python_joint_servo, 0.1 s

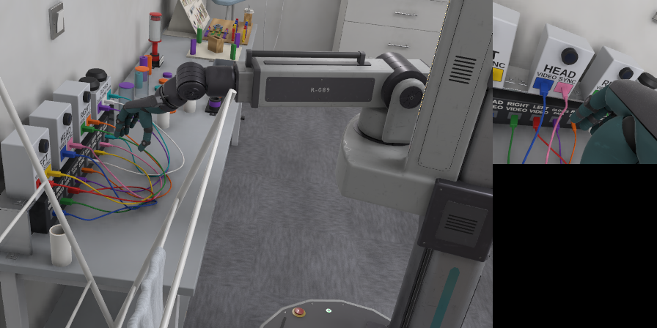R joints -25 87 16 -26 -48 56, 644 227 223, 18 18 -97, 95 -29 12, 62, tips 15 8 122, 21 85 123, 4 86 123, -12 86 120, -28 87 105. Torso joints 701. Base. Camera 51 1366 874, 22 -85 -48, -95 -30 10
arm.servo_j([-0.435, 1.527, 0.016, -0.459, -0.843, 0.982])
arm.gripper.move(0.062)
arm.move_thumb(0.015, 0.008, 0.122)
arm.move_index(0.021, 0.085, 0.123)
arm.move_middle(0.004, 0.086, 0.123)
arm.move_ring(-0.012, 0.086, 0.120)
arm.move_little(-0.028, 0.087, 0.105)
torso.move(0.701)
base.move(0.000, 0.000, 0.000)

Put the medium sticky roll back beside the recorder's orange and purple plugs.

arm.servo_j([-0.521, 1.516, 0.026, -0.594, -0.891, 1.285])
arm.gripper.move(0.057)
arm.move_thumb(0.015, 0.009, 0.122)
arm.move_index(0.021, 0.084, 0.123)
arm.move_middle(0.004, 0.085, 0.123)
arm.move_ring(-0.012, 0.085, 0.120)
arm.move_little(-0.028, 0.091, 0.104)
